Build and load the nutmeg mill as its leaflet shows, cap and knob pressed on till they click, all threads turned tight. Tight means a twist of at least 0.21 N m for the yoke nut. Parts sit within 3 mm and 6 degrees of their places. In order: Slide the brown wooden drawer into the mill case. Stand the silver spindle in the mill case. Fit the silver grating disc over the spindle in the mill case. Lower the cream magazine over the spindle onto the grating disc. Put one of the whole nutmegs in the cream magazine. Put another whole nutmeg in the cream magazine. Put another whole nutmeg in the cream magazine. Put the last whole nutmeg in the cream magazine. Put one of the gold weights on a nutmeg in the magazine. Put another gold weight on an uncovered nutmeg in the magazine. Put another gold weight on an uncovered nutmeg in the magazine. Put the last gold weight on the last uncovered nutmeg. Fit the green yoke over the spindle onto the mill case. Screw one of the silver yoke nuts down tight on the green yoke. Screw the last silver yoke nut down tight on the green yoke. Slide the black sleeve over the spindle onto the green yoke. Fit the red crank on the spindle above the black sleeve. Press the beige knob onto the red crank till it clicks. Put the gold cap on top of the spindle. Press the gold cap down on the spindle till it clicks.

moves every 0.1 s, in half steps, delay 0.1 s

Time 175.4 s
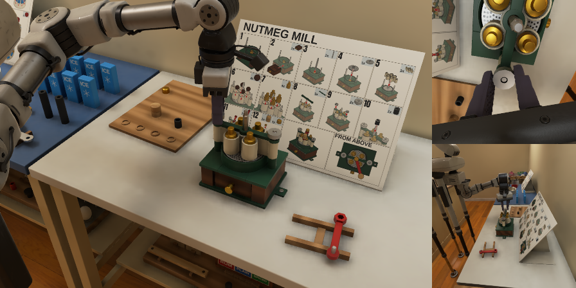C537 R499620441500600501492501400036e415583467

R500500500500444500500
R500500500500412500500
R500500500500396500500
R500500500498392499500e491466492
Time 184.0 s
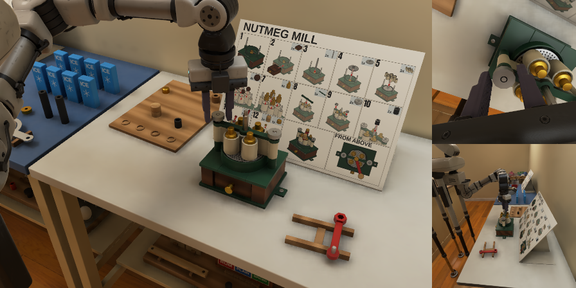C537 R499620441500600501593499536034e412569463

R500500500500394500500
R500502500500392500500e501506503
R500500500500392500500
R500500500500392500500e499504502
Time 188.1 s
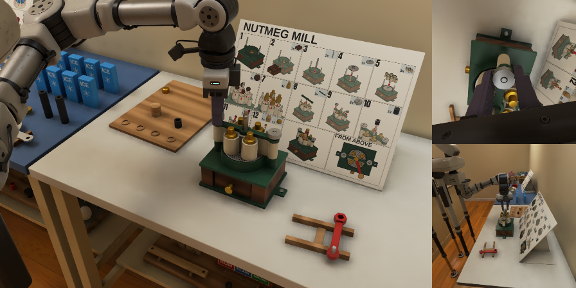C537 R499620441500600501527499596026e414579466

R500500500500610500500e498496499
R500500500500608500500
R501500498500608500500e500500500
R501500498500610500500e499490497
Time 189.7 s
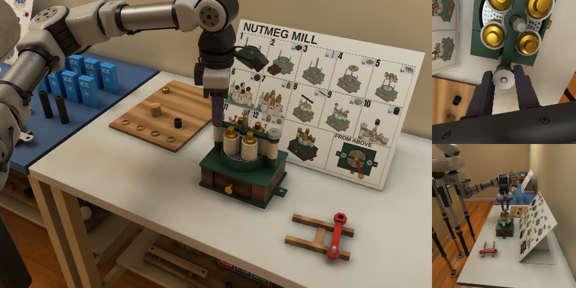C537 R499620441500600500492500400026e415583467

hold
R500500500500498500510
R500500500500496500509
R500500500500490500500
R501500498500478500500
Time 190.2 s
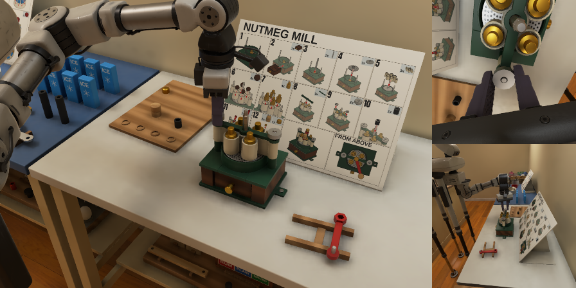C537 R499620441500600500496500400033e415583467

R500500500500444500500
R500500500500410500500
R500500500500396500500
R500500500500394500500
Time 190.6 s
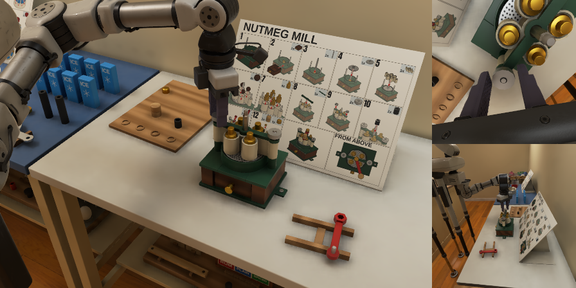C537 R500620441501600501551500414035e414579466

R499500502500394500500
R498498499500392500500
R498500499500392500500
R500500500500394500500
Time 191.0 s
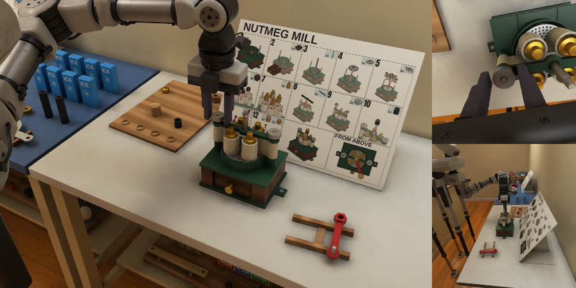C537 R499620441500600501597500477035e412572464

R500500500500394500500
R500500500500392500500e498496499
R500500500498392499500
R502500501498394499500e500500500
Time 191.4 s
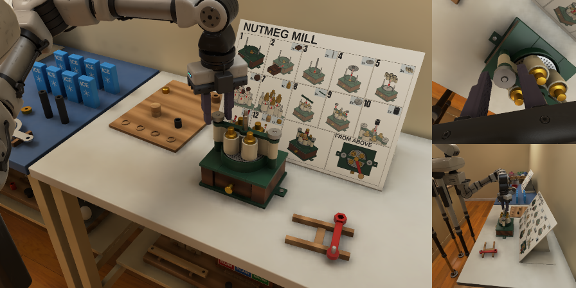C537 R499620441500600500584499554035e411569463

R500500500500394500500e500500500
R500500500500394500500e501498498
R500500500500392500500e502504501
R500500500500392500500
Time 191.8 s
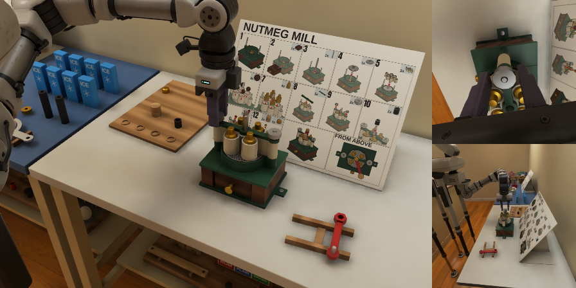C537 R499620441501600500519499598035e411569463

R500500500500394500500e502504501
R500500500502394501500e502504501
R500500500500394500500e502504501
R500500500500392500500e499502502
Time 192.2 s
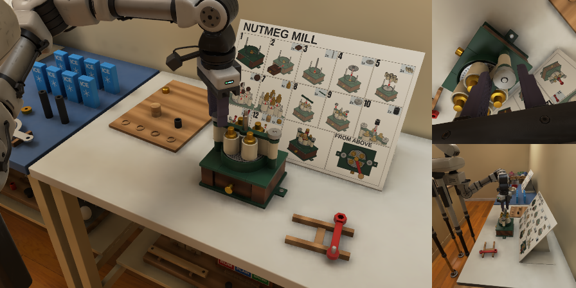C537 R499620441501600501443500582035e412569463

R500500500500392500500e500498500
R500500500500394500500e502504501
R500500500500394500500
R500500500500392500500e502504501
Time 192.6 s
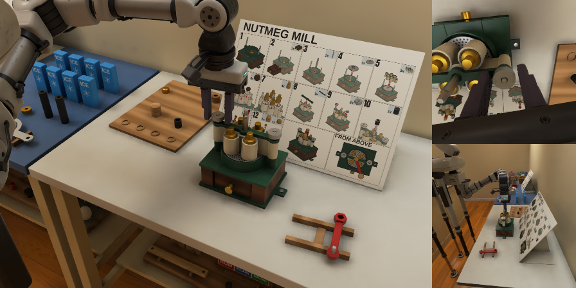C537 R499620441501600501401500516035e411569463

R500500500500392500500e502504501
R500502500500394500500
R500500500500394500500e496476491
R498498499500400500500e500498500
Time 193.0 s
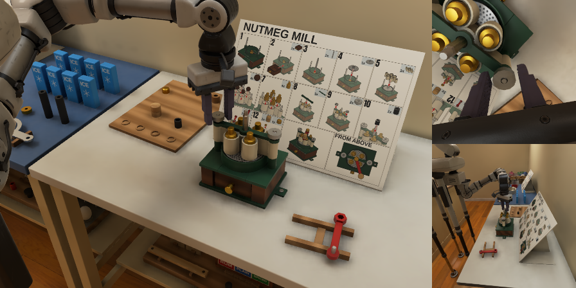C537 R499620441501600501420501440035e411567462

R500500500500438500500
R500500500500478500500
R500500500
hold
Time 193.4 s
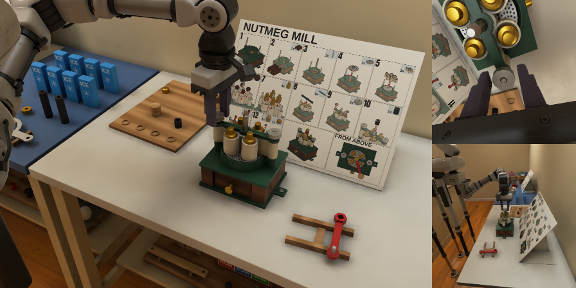C537 R499620441501600501440501420035e411567463

R500500500500500500465
hold
hold
hold
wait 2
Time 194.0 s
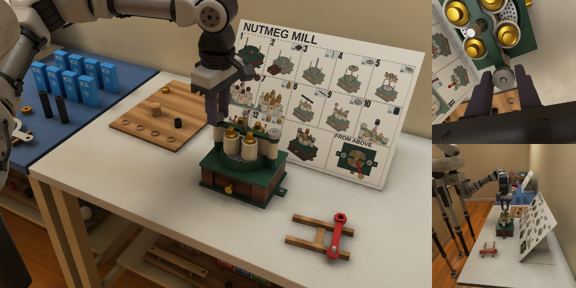C537 R499620441501600501440501420027e411567463

R500500500499508502500
R500500500499546502500e505522507
R500500500500586500500
R500500500500606500500
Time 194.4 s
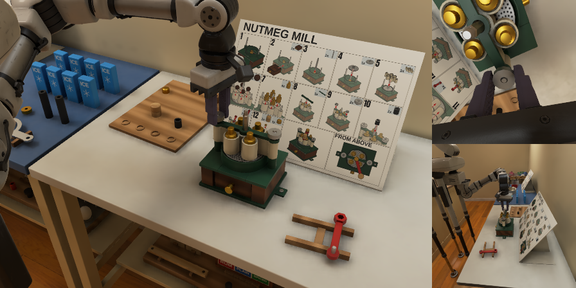C537 R499620441500600501423501436027e412571464

R500500500500608500500
R500500500500608500500
R500500500500610500500e508536509
R500500500500610500500
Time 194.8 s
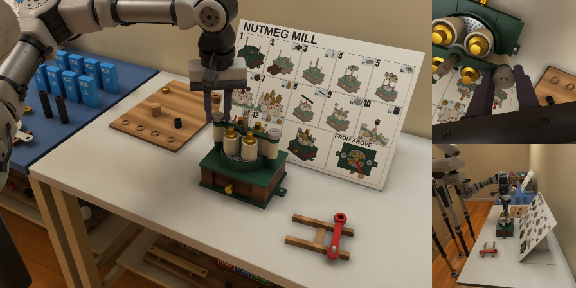C537 R499620441501600501401501512027e413578466

R500500500500608500500e500500500
R500500500500608500500
R500500500500610500500
R500500500500610500500e501496498
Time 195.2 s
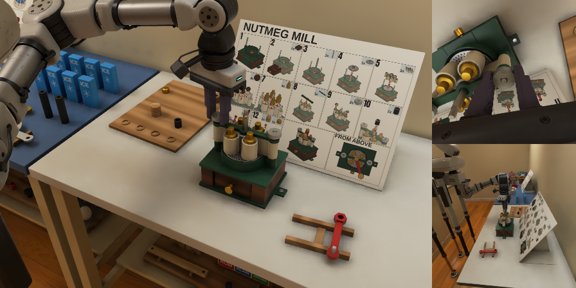C537 R499620441501600501441500581027e414580466

R500500500502610501500
R501500498502608501500
R501500498500608500500e501494498
R501500498500610500500
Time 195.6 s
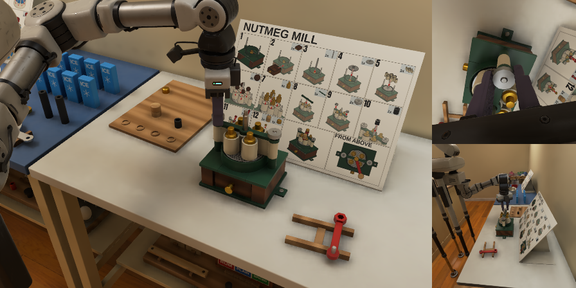C537 R499620441500600501518499598027e414579466

R501500498500610500500e501510503
R501500498500610500500e498494499
R501500498500610500500e498494499
R501500498500610500500
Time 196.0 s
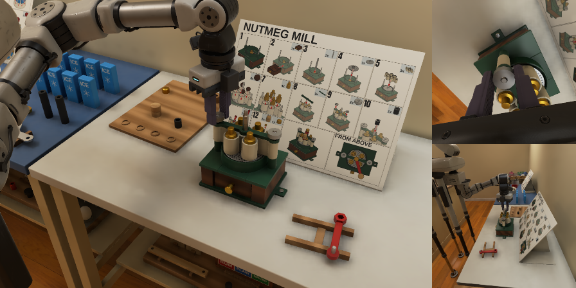C537 R499620441500600501585499553027e414579466

R501500498500610500500e498496499
R501500498500608500500
R501500498500608500500e503510502
R501500498500610500500e498494499
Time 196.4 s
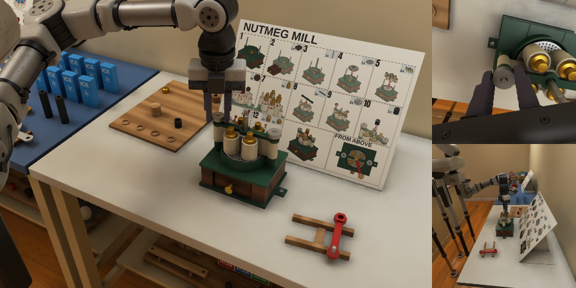C537 R499620441501600501597500475027e414580466

R501500498500610500500
R501500498500610500500e503510502
R499500497500610500500e498494499
R499500497500608500500e501494498
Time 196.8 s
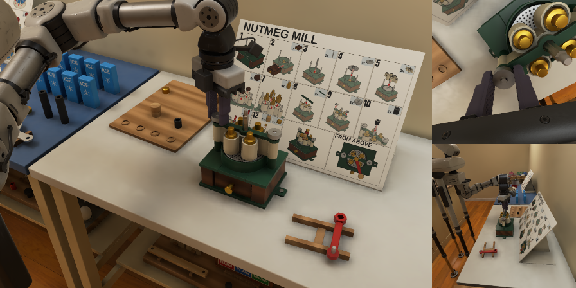C537 R499621441501600501547500412027e414579466

R500500500500602500500
R500500500500564500500
R500500500500522500500
hold
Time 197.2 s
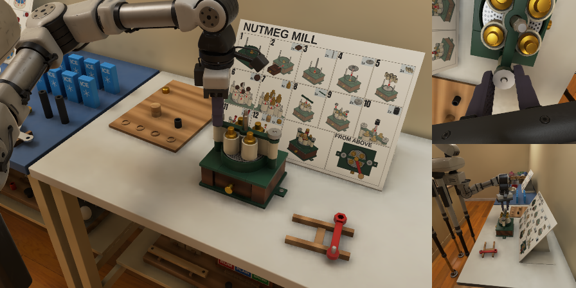C537 R499621441501600500491500400027e414581467

hold
R500500500500498500510
R500500500500496500508
R500500500500490500500
R500500500500478500500
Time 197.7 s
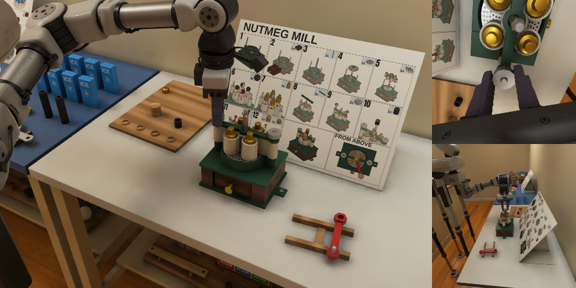C537 R499621441501600500493500400027e414581467

R500500500500444500500
R500500500500412500500
R498500499500396500500
R500500500500392500500
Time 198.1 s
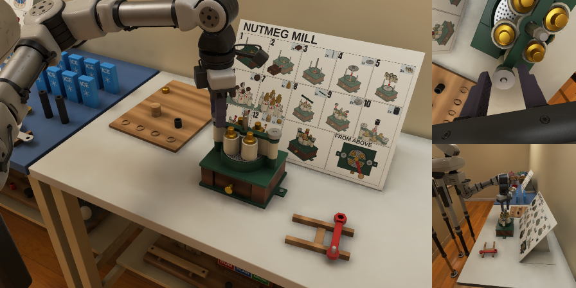C537 R499621441501600501540500408034e413577466

R500500500499392502500e494464490
R500500500500392500500
R500500500500392500500
R500500500500394500500e497494498
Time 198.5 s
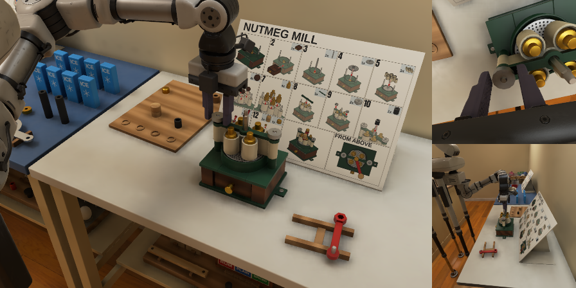C537 R499621441500600501594500466035e412569463

R500500500500394500500
R500500500500392500500e499502502
R500500500500392500500e501506503
R500500500500394500500e500500500
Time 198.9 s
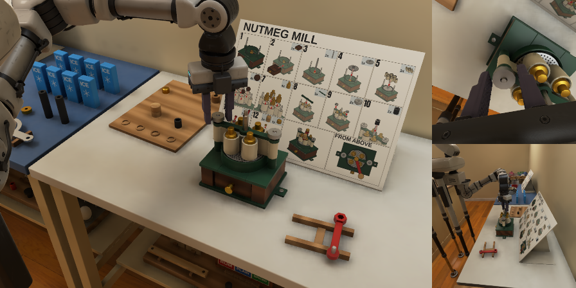C537 R499620441500600501589499545035e412570464

R500500500500394500500e499504502
R500500500500392500500
R500502500500392500500e498498499
R500500500501392498500e499504502
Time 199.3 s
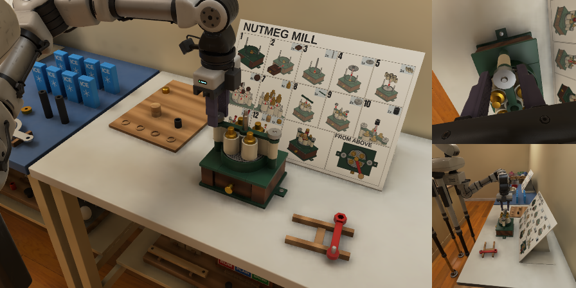C537 R499621441500600501530499595035e412569463

R500500500500392500500e498498499
R500500500500392500500e502502501
R500500500500394500500
R500500500500394500500e502504501
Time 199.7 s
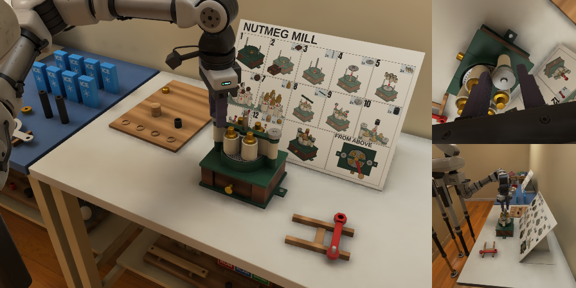C537 R499621441501600501452500587035e411569463

R500500500500392500500e502504501
R500500500500392500500e502506501
R500500500500392500500e502504501
R500500500500392500500e501498498
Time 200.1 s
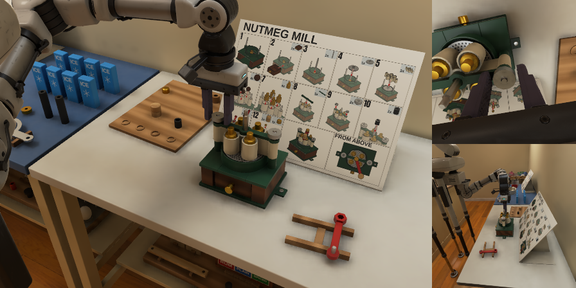C537 R499621441501600501403500525035e411570464

R500500500500394500500e502502501
R500500500500394500500
R500500500500392500500e498478492
R498500499499400502500
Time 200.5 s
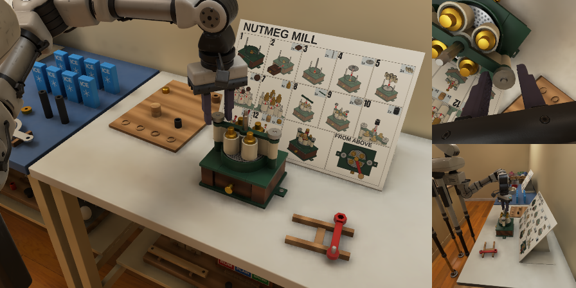C537 R499621441501600501415501448035e411567463

R500500500500438500500
R499500502500476500500
R500500500500496500500
hold
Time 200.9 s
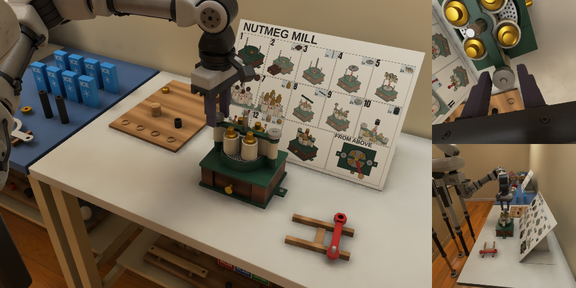C537 R499621441500600501441501419035e411565462

R500500500500502500466
hold
R500500500500500500500
hold
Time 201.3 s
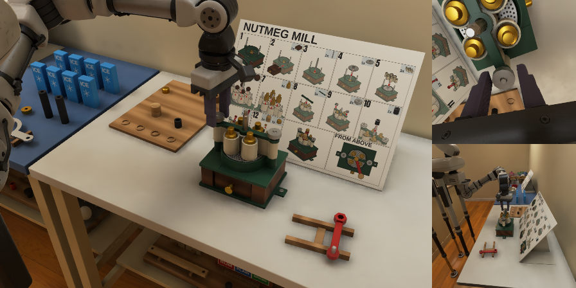C537 R499621441500600501440501420027e411565462

R501500498500508500500
R501500498500544500500
R501500498500584500500
R501500498500604500500
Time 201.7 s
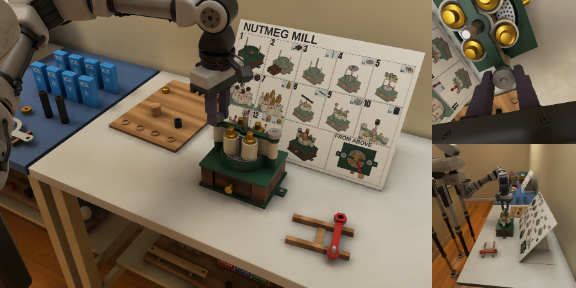C537 R499621441500600501424501435027e411568463

R501500498500608500500e506538513
R501500498500610500500
R501500498500610500500
R501500498500608500500
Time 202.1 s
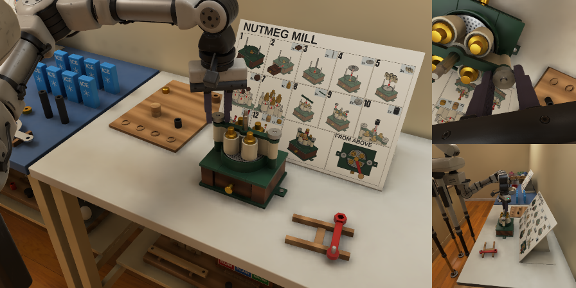C537 R499621441500600501400500510027e412575465

R501500498500608500500
R501500498500608500500
R501500498500608500500e503508502
R501500498500608500500
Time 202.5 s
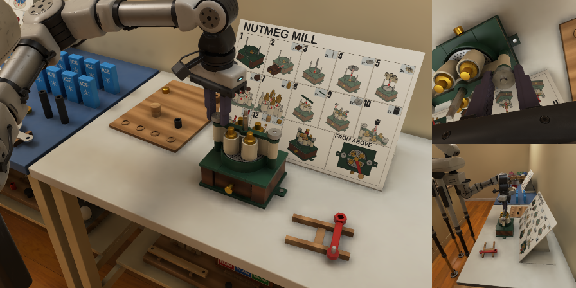C537 R499621441501600501438500578027e414579466

R501500498500608500500
R500500500500608500500e499490497
R500500500500608500500
R500500500500608500500
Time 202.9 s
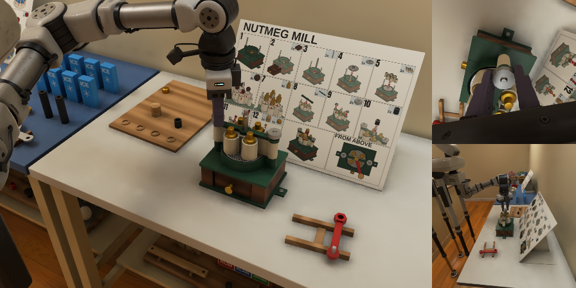C537 R499621441501600501514499599027e414579466

R500500500500608500500e498494499
R501500498500608500500
R500500500500602500500
R500500500500578500500e503512502
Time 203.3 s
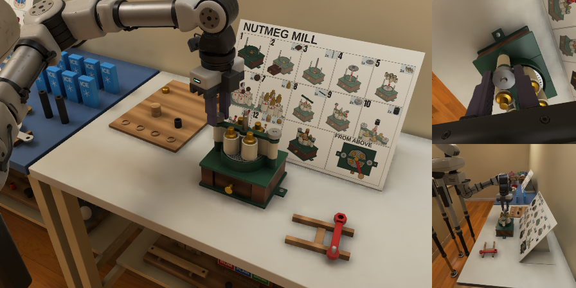C537 R499621441500600501581499559027e414581467

R500500500500550500500e497490498
R500500500500536500500e494474494
R500500500500534500500
R500498500500534500500
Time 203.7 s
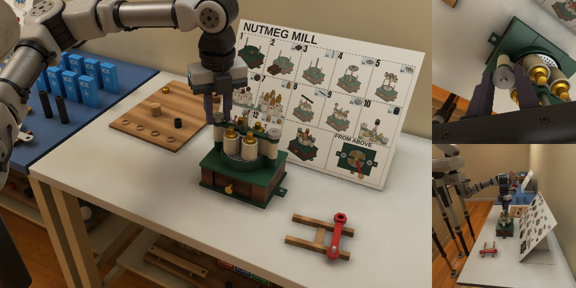C537 R499621441500600501597499524027e413578466

R500498500500534500500
R500498500500534500500
R500498500500534500500
R500498500500534500500
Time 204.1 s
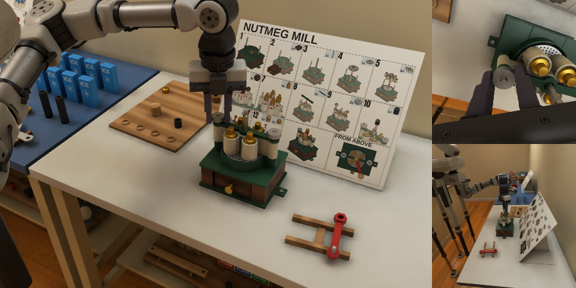C537 R499621441500600501600500498027e414580466

R500498500500536500500
R500498500500536500500e499488497
R500498500500534500500e496478495
R500498500500534500500
